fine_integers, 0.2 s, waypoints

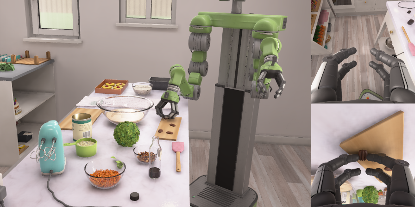R 527 -126 928, 42 1 -91, -1 100 0, 14, tips 18 -15 131, 18 15 131, -18 13 131, -18 -13 131. L 474 386 1156, 64 30 -71, 43 -90 0, 31, tips 18 24 147, 18 -23 147, -18 -24 147, -18 23 147. Base. Camera 1854 785 1519, -77 -56 -30, -60 80 3
52725,-12607,92752,-152,27076,103,1423,1823,-1539,13098,1842,1484,13100,-1842,1286,13074,-1842,-1291,13066,47410,38564,115575,-26898,-6014,-11097,3097,1818,2368,14675,1842,-2329,14686,-1842,-2351,14656,-1842,2343,14674,0,0,0

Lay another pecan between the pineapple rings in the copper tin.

52752,-12606,92539,-137,27084,98,1304,1823,-1915,12904,1842,984,12800,-1842,786,12774,-1842,-791,12766,47478,38583,115533,-26894,-6008,-11088,3088,1818,2377,14673,1842,-2295,14733,-1842,-2417,14673,-1842,2374,14706,-10,-16,5
